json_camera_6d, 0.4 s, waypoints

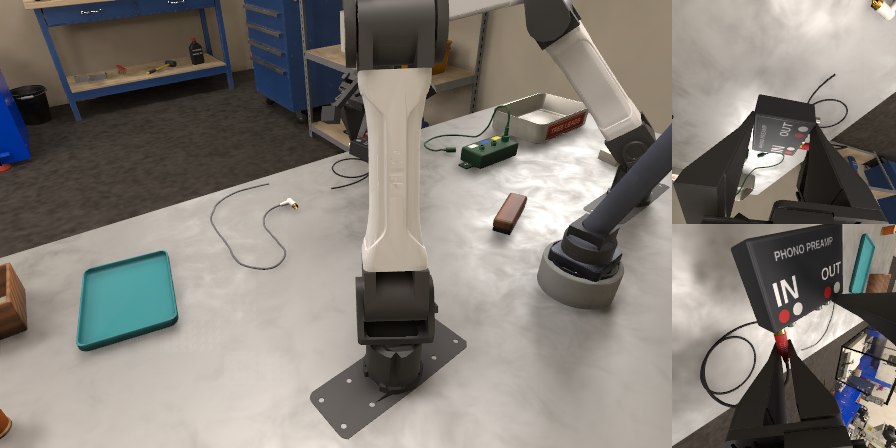R 56 -175 860, -51 86 -1, -48 -29 -83, 10. L 53 -143 771, 16 66 73, -74 -41 53, 59. Camera 437, -4 -83 -56
{"right": {"position": [0.056, -0.175, 0.860], "rotation": [0.715, 0.417, -0.562, -0.481, -0.289, -0.827], "gripper": 0.010}, "left": {"position": [0.053, -0.143, 0.771], "rotation": [-0.651, 0.626, -0.429, -0.743, -0.410, 0.529], "gripper": 0.059}}

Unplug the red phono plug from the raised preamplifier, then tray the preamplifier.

{"right": {"position": [0.054, -0.172, 0.856], "rotation": [0.728, 0.408, -0.551, -0.434, -0.348, -0.831], "gripper": 0.000}, "left": {"position": [0.051, -0.133, 0.769], "rotation": [-0.629, 0.685, -0.368, -0.748, -0.405, 0.525], "gripper": 0.049}}
